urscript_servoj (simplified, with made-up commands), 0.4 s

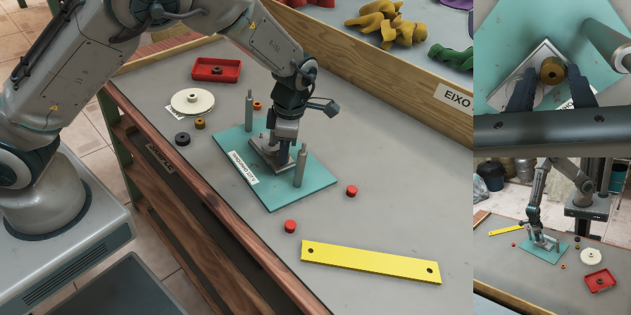R joints 50 40 33 103 -28 46 52, 524 -223 75, 1 0 -100, -82 -57 -1, 36. Torso joints 494. Base. Camera 15 -579 661, 50 51 -70, 71 -70 0
servoj([0.8688, 0.6980, 0.5684, 1.7893, -0.4965, 0.7942, 0.9076])
rq_move(172)
set_torso([0.494])
set_base([0.000, 0.000, 0.0000])

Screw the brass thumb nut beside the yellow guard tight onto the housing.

servoj([0.8731, 0.6990, 0.5743, 1.7916, -0.5030, 0.7942, 0.9015])
rq_move(246)
set_base([0.000, 0.000, -0.0001])
